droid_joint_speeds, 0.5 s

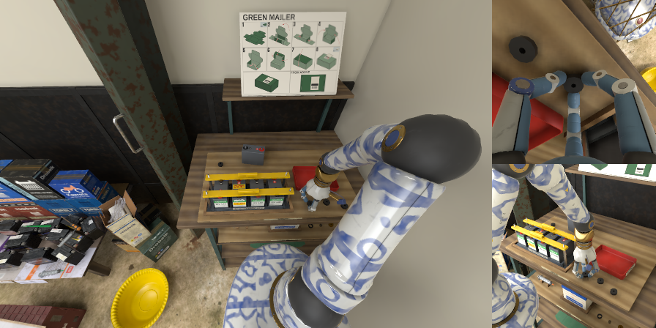R joints 45 24 25 126 -18 34 -109, 393 -143 877, -1 0 -100, -23 97 0, 24, tips 0 -20 147, 16 11 146, -18 10 146. Torso joints 526. Base. Camera 19 148 1549, 67 -2 -74, -4 -100 0

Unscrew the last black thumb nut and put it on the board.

[0.00, 0.00, 0.00, 0.00, 0.00, 0.00, 0.00, 0.77, 0.000, -0.011, 0.000, 0.009, 0.005, 0.001, -0.006, 0.003, 0.001, 0.000, 0.000, 0.000, 0.000]
